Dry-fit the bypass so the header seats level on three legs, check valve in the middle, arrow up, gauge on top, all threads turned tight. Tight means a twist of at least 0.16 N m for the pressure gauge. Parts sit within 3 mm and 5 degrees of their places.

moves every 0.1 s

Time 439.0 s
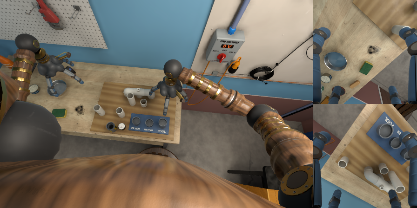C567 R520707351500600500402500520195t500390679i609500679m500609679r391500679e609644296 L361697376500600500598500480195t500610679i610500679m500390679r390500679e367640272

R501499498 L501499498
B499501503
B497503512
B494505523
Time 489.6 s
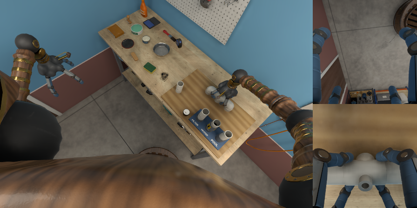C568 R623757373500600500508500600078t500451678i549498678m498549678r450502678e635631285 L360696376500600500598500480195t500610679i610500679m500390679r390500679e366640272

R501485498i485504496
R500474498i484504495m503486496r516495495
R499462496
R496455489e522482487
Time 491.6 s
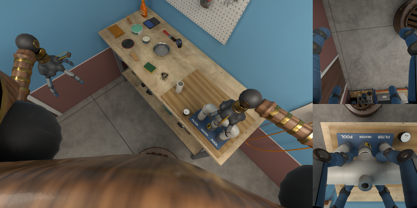C567 R597710316500600501509499600078t500451678i549499678m498549678r450501678e661616236 L361697377500600500598500480195t500610679i610500679m500390679r390500679e366640273

Ri485508495r516489495
hold
hold
R499504498500501500500m508486495
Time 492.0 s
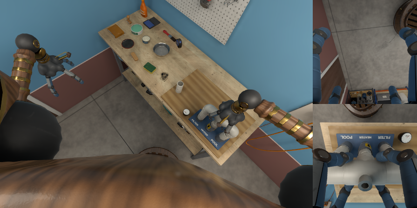C567 R597711315500600500509500600078t500451678i549499678m498549678r450501678e660617236 L360697376500600500598500480195t500610679i610500679m500390679r390500679e366640273

R499509498
R500512499
R500512499
R500512499i485509495m509486496
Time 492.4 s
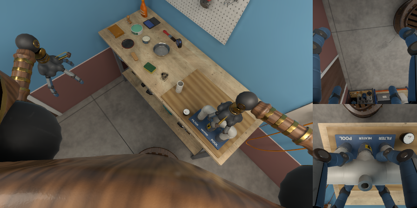C567 R596716316500600500510500600078t500451678i549499678m498548678r450501678e659619236 L361697376500600500598500480195t500610679i610500679m500390679r390500679e366640273

R501512499t500508497i488504496m504490497r513492496
R500511498t500503499i496502499m503497499r504497499
R500508498t500499500i501500500m501500500r499500500
R500504498m501500500r501500500
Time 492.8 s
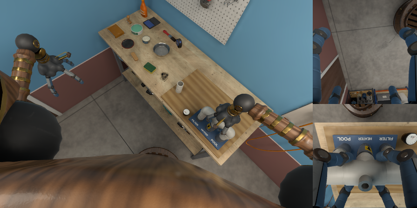C567 R597721316500600500510500600079t500450678i549498678m497550678r449502679e658621236 L361697376500600500598500480195t500610679i610500679m500390679r390500679e366640273

Rr501499500
Rt500501500m501499500
Ri499500500
Rt500497500i503501500m501502500r498498500
Rt500490500i510501500m502509500r491498500
